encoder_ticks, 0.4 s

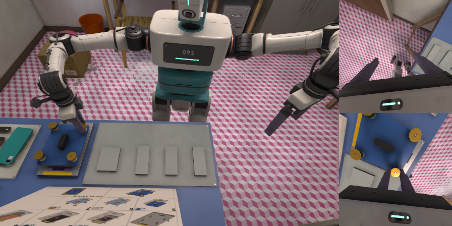R joints 80 77 -70 105 90 -100 94, 409 -420 69, 0 0 -100, -92 -39 0, 31. L joints 147 61 -126 102 -63 101 -110, 398 353 217, 0 0 -100, 58 -81 0, 128. Torso joints 391. Base. Camera 797 -23 743, -60 -4 -80, -10 99 3
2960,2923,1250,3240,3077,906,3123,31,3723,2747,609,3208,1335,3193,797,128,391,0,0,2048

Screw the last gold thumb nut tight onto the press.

2960,2921,1251,3239,3076,906,3148,44,3722,2747,609,3207,1335,3193,796,128,391,0,0,2048
